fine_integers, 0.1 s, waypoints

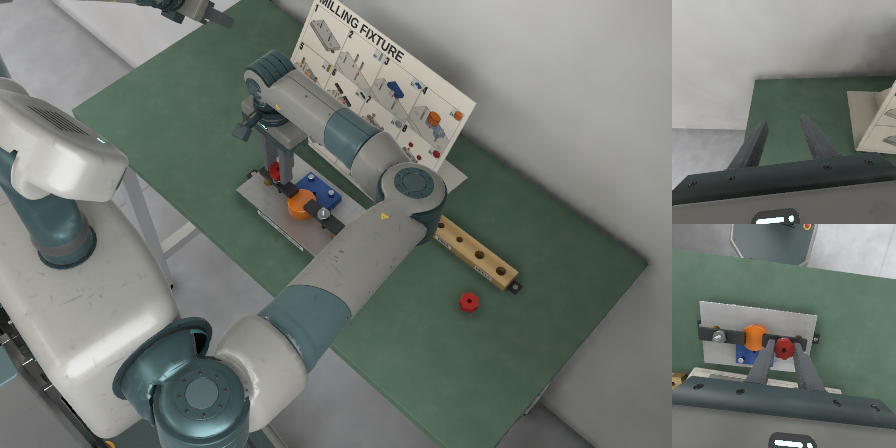R 486 197 947, 0 0 -100, -10 99 0, 34. L 605 583 1003, 62 18 -77, 28 -96 0, 60. Camera 3 -549 2124, 35 41 -84, 78 -63 2
48601,19710,94674,-1580,31364,-26,3413,60531,58261,100316,-28345,-4059,-10295,6018

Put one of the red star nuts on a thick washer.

48596,19652,94649,7829,30426,-49,2415,60515,58285,100296,-28324,-3989,-10301,6018
